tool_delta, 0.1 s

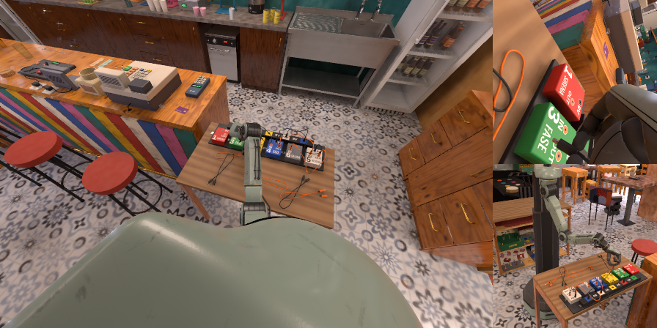R -22 713 653, 29 84 45, -85 1 53, 0, tips 22 42 128, 24 69 130, 8 53 78, -13 51 70. Base. Head 38 57. Camera 817, 0 84 55, 100 0 0

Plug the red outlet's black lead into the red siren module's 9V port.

R478551492503477502500t501506498i501495498m500501498r499501498 B500500500 E499500
